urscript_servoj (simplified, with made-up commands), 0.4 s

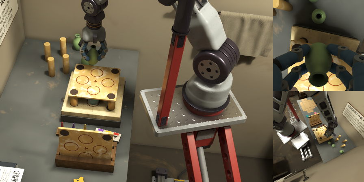R joints -43 35 115 0 29 139, 590 341 953, 1 1 -100, -10 -100 -1, 27, tips 19 -21 146, 18 22 146, -18 21 146, -18 -22 146. Torso joints 511. Base. Camera -679 616 2054, 66 -25 -70, -27 -96 9
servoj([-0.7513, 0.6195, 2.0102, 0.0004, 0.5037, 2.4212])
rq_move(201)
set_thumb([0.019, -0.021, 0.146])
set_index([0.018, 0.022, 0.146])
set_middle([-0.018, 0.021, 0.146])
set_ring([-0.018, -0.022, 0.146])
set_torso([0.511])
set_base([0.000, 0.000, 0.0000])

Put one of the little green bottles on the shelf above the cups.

servoj([-0.9375, 0.5236, 2.1793, -0.0007, 0.4332, 2.5851])
rq_move(231)
set_thumb([0.018, -0.011, 0.142])
set_index([0.018, 0.005, 0.140])
set_middle([-0.018, 0.007, 0.141])
set_ring([-0.018, -0.006, 0.141])
